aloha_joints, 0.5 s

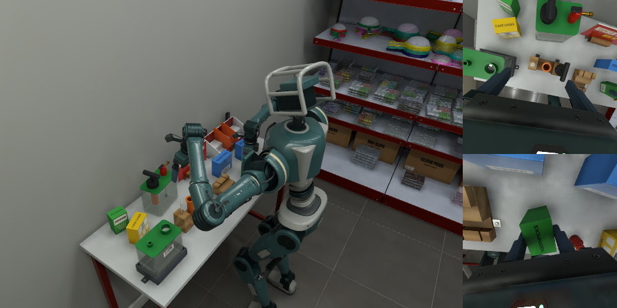R joints 77 38 -91 133 -103 90 -103, 291 -104 87, -1 0 -100, 31 -95 0, 51. L joints 153 87 -116 127 -74 106 -137, 324 361 323, 26 0 -97, 1 -100 0, 110. Torso joints 399. Base. Camera -365 1116 1170, 42 -68 -60, -84 -55 3
[2.677, 1.513, -2.032, 2.216, -1.300, 1.851, -2.399, 1.00, 1.348, 0.666, -1.586, 2.325, -1.797, 1.577, -1.800, 0.47, 0.399, 0.000, 0.000, 0.000]

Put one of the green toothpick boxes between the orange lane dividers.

[2.677, 1.514, -2.031, 2.217, -1.300, 1.852, -2.398, 1.00, 1.411, 0.686, -1.512, 2.338, -1.684, 1.623, -1.753, 0.41, 0.399, 0.000, 0.000, 0.000]
